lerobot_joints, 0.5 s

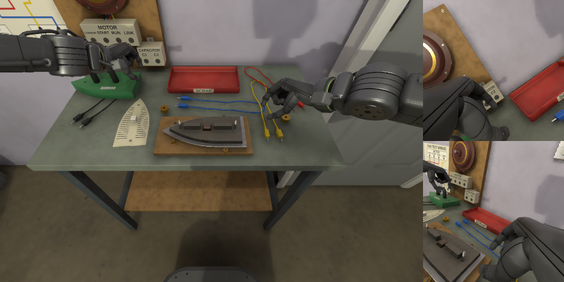R joints 114 69 -117 129 68 -30 69, 477 -136 126, 5 52 -85, 96 23 19, 15, tips 13 20 104, 13 59 105, 5 37 63, -8 34 55, -18 33 50. L joints 130 46 -144 103 40 -19 98, 630 206 133, 33 -27 -91, -93 8 -36, 21, tips 13 -15 104, 13 -60 105, 6 -37 62, -9 -34 56, -18 -33 50. Torso joints 590. Base. Head 0 52. Camera 128 -1 452, 61 0 -79, 0 -100 0
{"right_j1.pos": 114.1, "right_j2.pos": 68.8, "right_j3.pos": -116.5, "right_j4.pos": 128.7, "right_j5.pos": 67.7, "right_j6.pos": -29.7, "right_j7.pos": 68.5, "right_grip.pos": 19, "right_thumb_x.pos": 12.8, "right_thumb_y.pos": 19.9, "right_thumb_z.pos": 104.1, "right_index_x.pos": 13.2, "right_index_y.pos": 58.8, "right_index_z.pos": 105.0, "right_middle_x.pos": 4.8, "right_middle_y.pos": 36.7, "right_middle_z.pos": 62.8, "right_ring_x.pos": -8.2, "right_ring_y.pos": 34.0, "right_ring_z.pos": 55.1, "right_little_x.pos": -17.5, "right_little_y.pos": 32.8, "right_little_z.pos": 49.8, "left_j1.pos": 129.8, "left_j2.pos": 46.1, "left_j3.pos": -144.1, "left_j4.pos": 103.3, "left_j5.pos": 40.0, "left_j6.pos": -18.9, "left_j7.pos": 97.9, "left_grip.pos": 26, "left_thumb_x.pos": 12.8, "left_thumb_y.pos": -15.3, "left_thumb_z.pos": 104.4, "left_index_x.pos": 12.7, "left_index_y.pos": -60.5, "left_index_z.pos": 105.2, "left_middle_x.pos": 5.5, "left_middle_y.pos": -37.0, "left_middle_z.pos": 62.0, "left_ring_x.pos": -8.7, "left_ring_y.pos": -34.0, "left_ring_z.pos": 55.9, "left_little_x.pos": -17.9, "left_little_y.pos": -33.0, "left_little_z.pos": 50.2, "t1.pos": 589.5, "forward.pos": 0.0, "left.pos": 0.0, "turn_left.pos": 0.0, "pan.pos": 0.0, "tilt.pos": 52.1}

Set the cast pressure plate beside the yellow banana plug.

{"right_j1.pos": 109.5, "right_j2.pos": 44.6, "right_j3.pos": -111.9, "right_j4.pos": 124.7, "right_j5.pos": 55.2, "right_j6.pos": -51.7, "right_j7.pos": 101.2, "right_grip.pos": 19, "right_thumb_x.pos": 12.8, "right_thumb_y.pos": 20.4, "right_thumb_z.pos": 104.1, "right_index_x.pos": 12.9, "right_index_y.pos": 58.1, "right_index_z.pos": 105.0, "right_middle_x.pos": 4.7, "right_middle_y.pos": 36.7, "right_middle_z.pos": 62.9, "right_ring_x.pos": -8.2, "right_ring_y.pos": 34.2, "right_ring_z.pos": 55.1, "right_little_x.pos": -17.2, "right_little_y.pos": 32.8, "right_little_z.pos": 49.9, "left_j1.pos": 120.5, "left_j2.pos": 45.4, "left_j3.pos": -125.5, "left_j4.pos": 118.7, "left_j5.pos": 54.9, "left_j6.pos": -42.3, "left_j7.pos": 96.7, "left_grip.pos": 0, "left_thumb_x.pos": 13.4, "left_thumb_y.pos": -26.9, "left_thumb_z.pos": 102.6, "left_index_x.pos": 14.0, "left_index_y.pos": -51.1, "left_index_z.pos": 103.0, "left_middle_x.pos": 5.5, "left_middle_y.pos": -37.0, "left_middle_z.pos": 61.9, "left_ring_x.pos": -8.7, "left_ring_y.pos": -34.0, "left_ring_z.pos": 54.8, "left_little_x.pos": -17.7, "left_little_y.pos": -33.0, "left_little_z.pos": 49.2, "t1.pos": 590.4, "forward.pos": 0.0, "left.pos": 0.0, "turn_left.pos": 0.0, "pan.pos": -0.2, "tilt.pos": 51.9}
